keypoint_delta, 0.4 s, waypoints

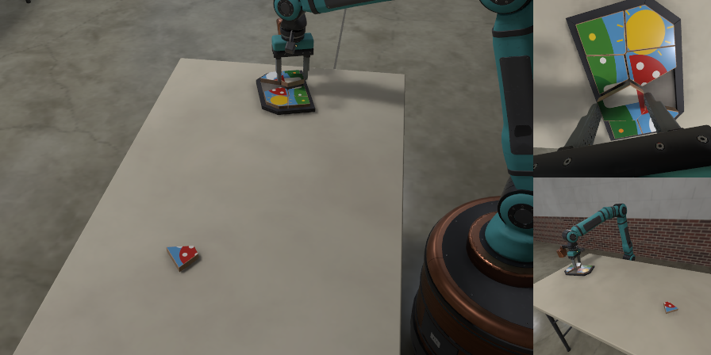R 60 947 1640, 0 100 0, -99 0 -12, 64. Camera 1777, -1 63 78, 100 1 0

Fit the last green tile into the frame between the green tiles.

R498511500491500498511500501
